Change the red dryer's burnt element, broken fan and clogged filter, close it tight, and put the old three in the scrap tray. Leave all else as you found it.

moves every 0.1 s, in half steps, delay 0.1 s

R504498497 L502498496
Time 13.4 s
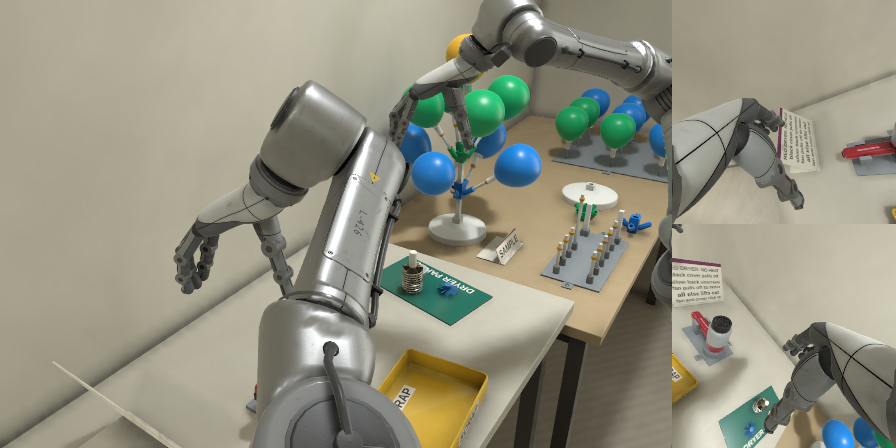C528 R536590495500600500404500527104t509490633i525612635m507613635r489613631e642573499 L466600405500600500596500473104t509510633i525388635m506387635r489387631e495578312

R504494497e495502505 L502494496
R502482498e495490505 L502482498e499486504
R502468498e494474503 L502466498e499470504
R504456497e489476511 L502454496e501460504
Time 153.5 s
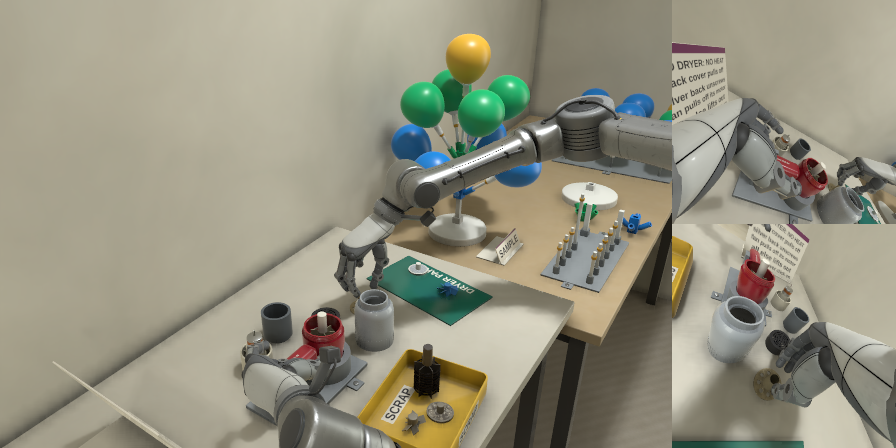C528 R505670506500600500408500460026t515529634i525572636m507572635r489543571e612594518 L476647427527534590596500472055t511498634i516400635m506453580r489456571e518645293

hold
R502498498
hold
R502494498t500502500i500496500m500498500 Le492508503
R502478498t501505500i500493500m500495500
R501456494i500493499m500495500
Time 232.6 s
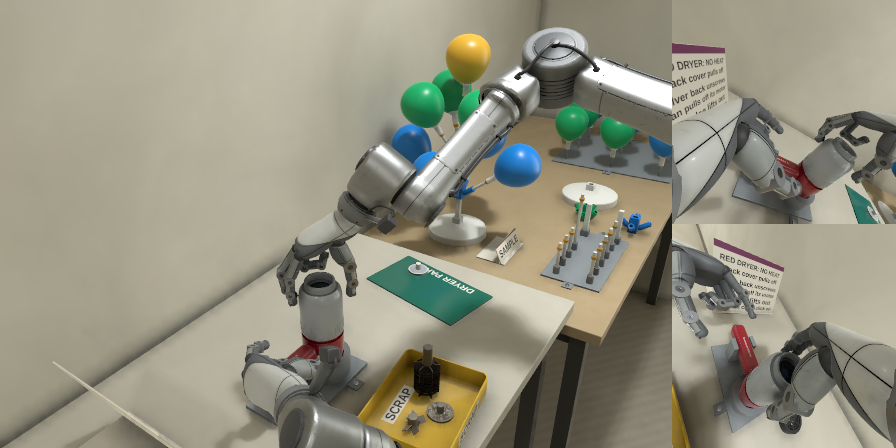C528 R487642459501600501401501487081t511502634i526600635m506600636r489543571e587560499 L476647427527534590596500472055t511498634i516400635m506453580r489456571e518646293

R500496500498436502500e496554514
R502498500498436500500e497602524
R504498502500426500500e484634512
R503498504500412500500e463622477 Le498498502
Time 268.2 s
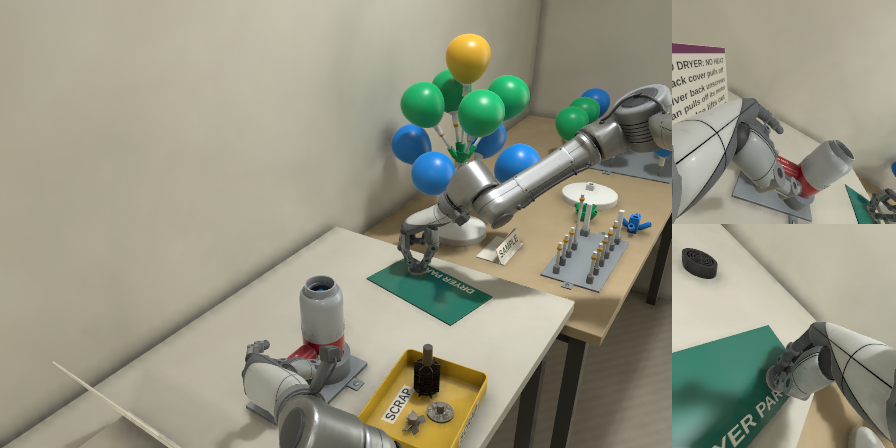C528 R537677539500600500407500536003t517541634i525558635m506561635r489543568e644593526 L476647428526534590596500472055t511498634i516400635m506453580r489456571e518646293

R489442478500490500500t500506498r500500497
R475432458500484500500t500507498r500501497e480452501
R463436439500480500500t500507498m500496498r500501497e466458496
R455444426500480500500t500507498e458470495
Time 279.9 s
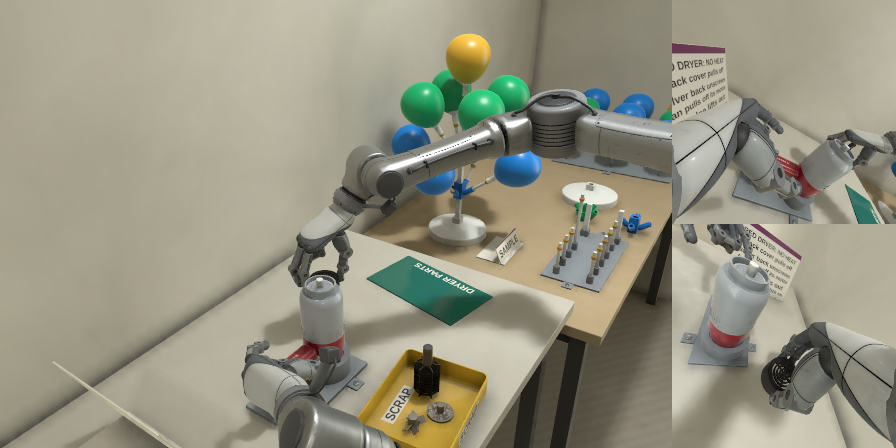C528 R486651492500600500408500460049t513518634i526583635m507584635r489545562e596584509 L476647427527534590596500472055t511498634i516400635m506453580r489456571e518646293

R503394490t504542486r500501498
R503398474t503542486
R503416446t503542486
R504438422t503542486
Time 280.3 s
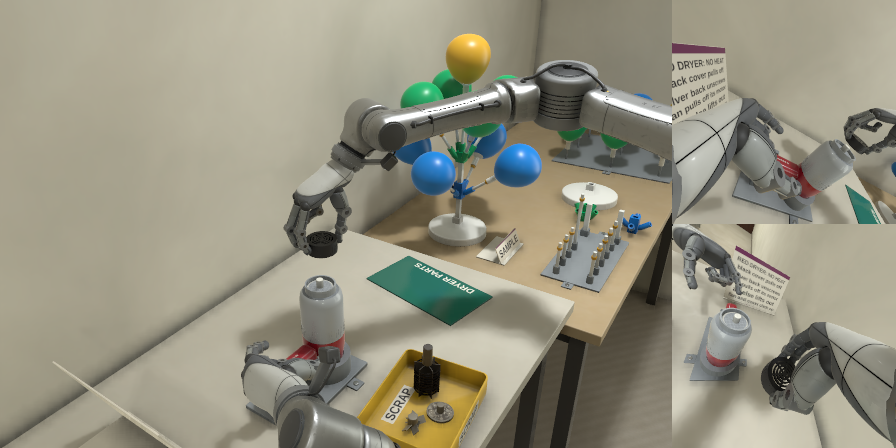C528 R486632489500600500408500460049t513518634i526583635m507584635r489546560e596574509 L476647427526534590596500472055t511498634i516400635m506453580r489456571e517647293

R504462406t503542486
R505482400t503542486e480474481
R504504404t503542486
R504520418t503542486
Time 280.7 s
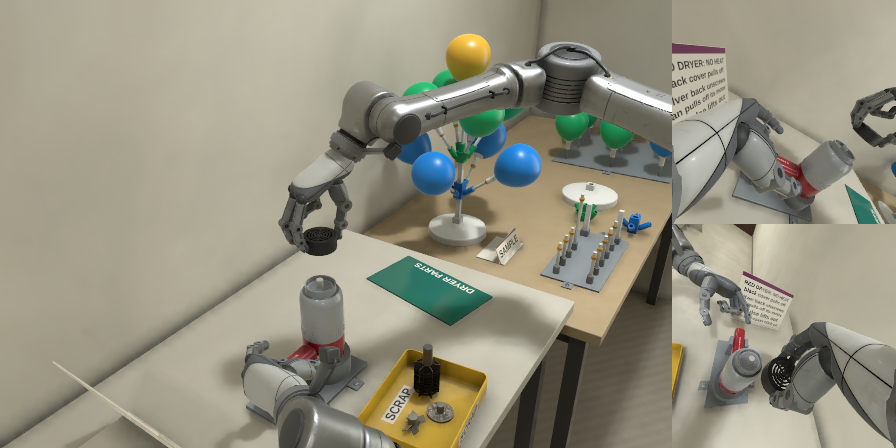C528 R486623470500600500408500460049t513518634i526583635m507584635r489546560e594566506 L476647427527534590596500472055t511498634i516400635m506453580r489456571e517647293

R504532452t503542486
R504534482t503542486
R504522499t503542486
R504506501t503542486
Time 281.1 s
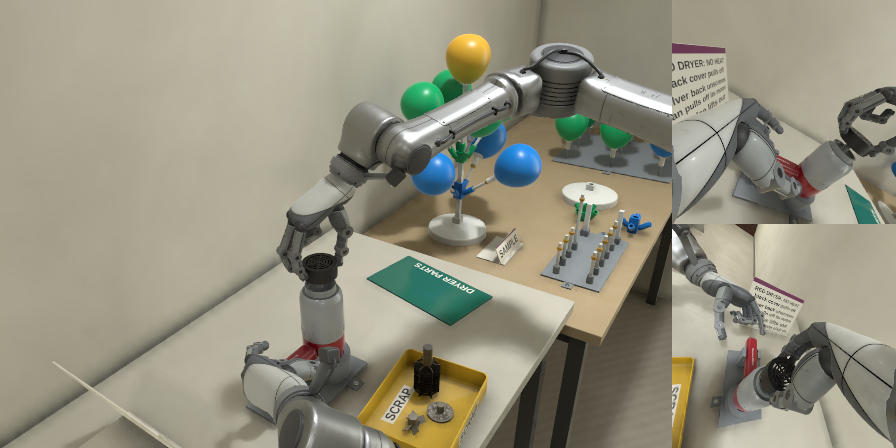C528 R486630459500600500408500460049t513518634i526583635m507584635r489546560e591569504 L476647427527534590596500472055t511498634i516400635m506453580r489456571e517646293

Rt503542486
Rt503542486
Rt503542486
Rt503542486
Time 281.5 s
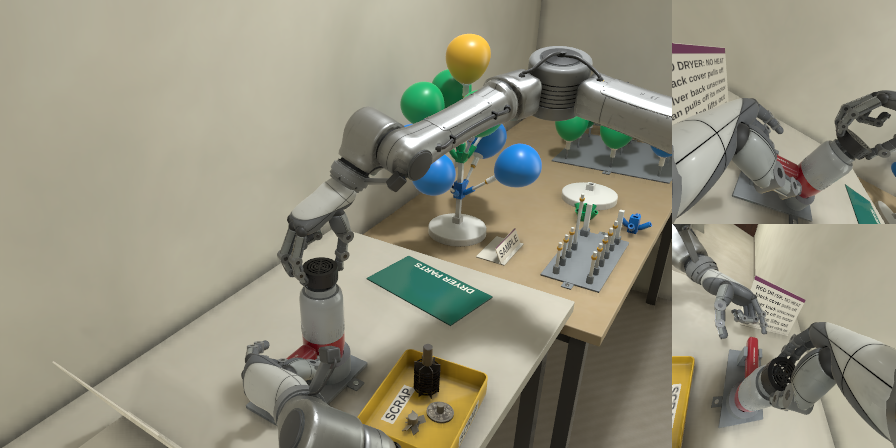C528 R486630459500600500408500460049t513518634i526583635m507584635r489546560e591569504 L476647427527534590596500472055t511498634i516400635m506453580r489456571e517646293

Rt503542486
Rt503542486
Rt503542486
R502502500t503542486
R502508500t503542486
R502510500t503542486
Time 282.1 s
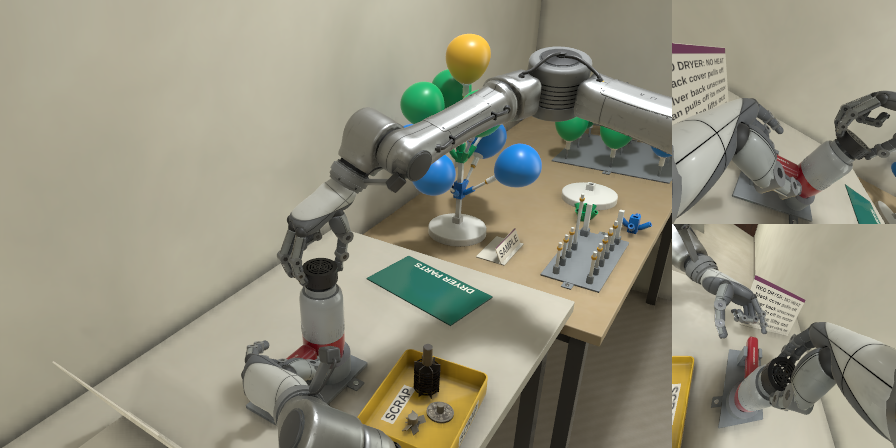C528 R486631459500600500408500460049t513518634i526583635m507584635r489546560e590569504 L476647427527534590596500472055t511498634i516400635m506453580r489456571e517646293

R502510500t502542486
R504510501t502542486
R504510501498500502500t502542486
R504510501t502542486
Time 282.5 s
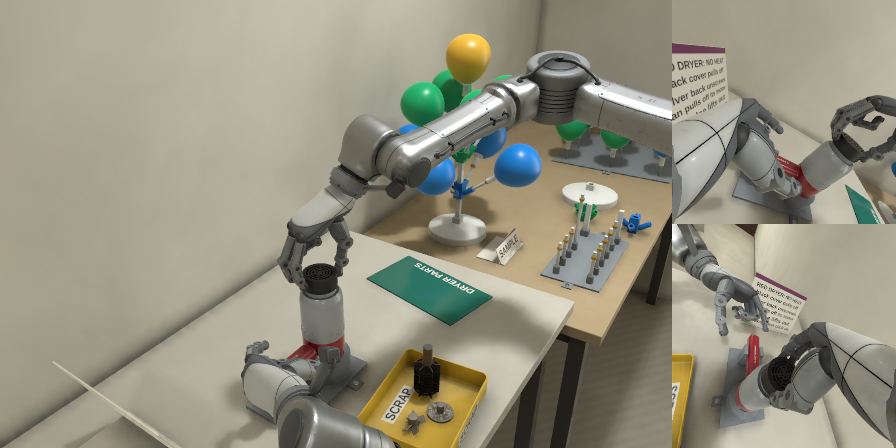C528 R486633459500600500408500460049t513518634i526583635m507584635r489546560e590571504 L476647427527534590596500472055t511498634i516400635m506453580r489456571e517646293

R504512501500500500500t502542486
R502514500t502542486e495504495
R502516500t502542486
R504522501t502543486
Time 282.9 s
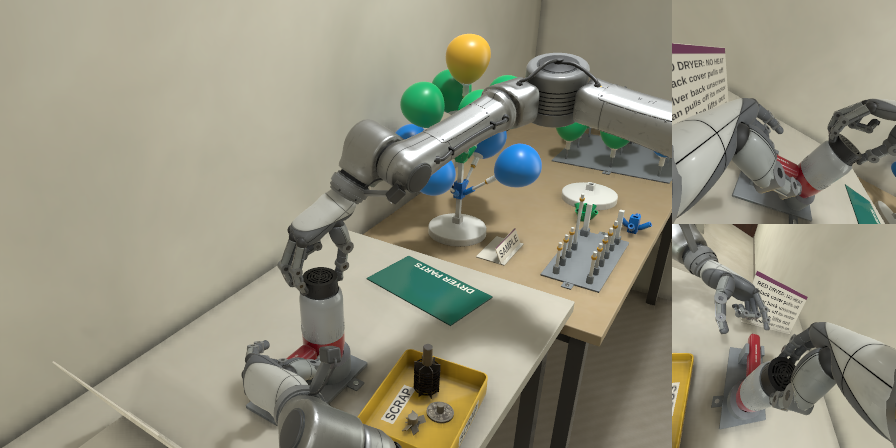C528 R486635459500600499408499460049t513517634i526583635m507583635r489546560e590572504 L476646427526534590596500472055t511498634i516400635m506453580r489456571e517646293

R504526501t502543486
Rt504543486m499478493
R504524501t504543486
Rt504543486
Rt504543486
Rt503533492i498483497m500483496 Lt500502500i500498500
R504516501t501512499i499494500m500494499 Lt500504500i500496500
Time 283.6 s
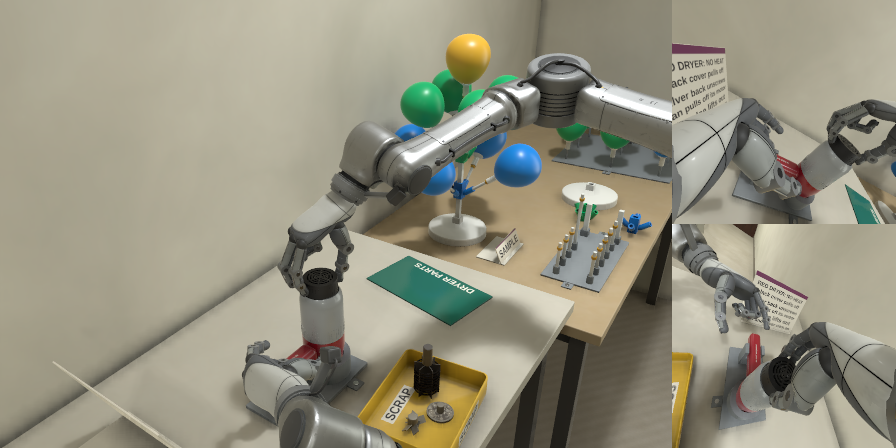C528 R486635459499600500408499460049t513517634i526582635m506583635r489546560e590572504 L476646427526534590596500472055t511498634i516400635m506453580r489456571e517646293

R504510501t500499500i500501500m500500501
R504502501m500501500
R504494501i500501500
Rt500501500i500501500m500501500
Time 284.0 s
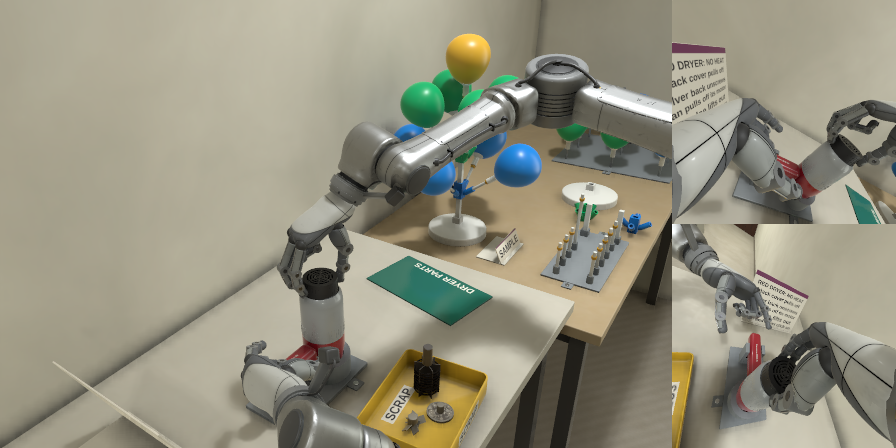C528 R486636459500600499408500460054t513515634i526584635m506585635r489546560e590572504 L476647427527534590596500472061t510501634i516396635m506453580r489456571e517647293

R506492499t500498500i500503500m500503500 L504494499
Rt499494500i500507500m500507500r500499503 L503484492
R504492501t499492500i499509500m500510500r500498506 L502472486
R502478500t499492500i499510500m500511500r500497507 L500464484
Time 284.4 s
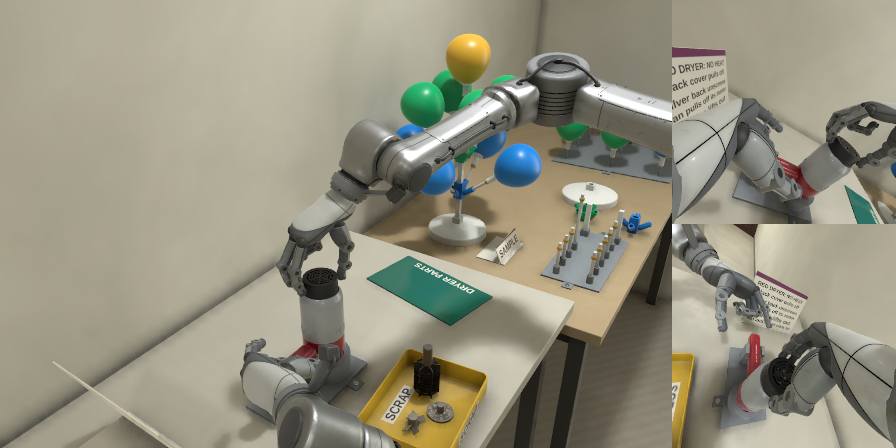C528 R486635459500600499408500460065t512510634i526591635m506592635r489545563e590571504 L476644426526534590596500472061t510501634i516396635m506453580r489456571e516644291

R504458501t499492500i500510500m500510500r500499506 L498458482
R518440504t499491500i500510500m500510500r500500505 L499456480
R537434511e530460514 L499456480
R566446519i500503500m500503500r500500502e553462529 L498456482
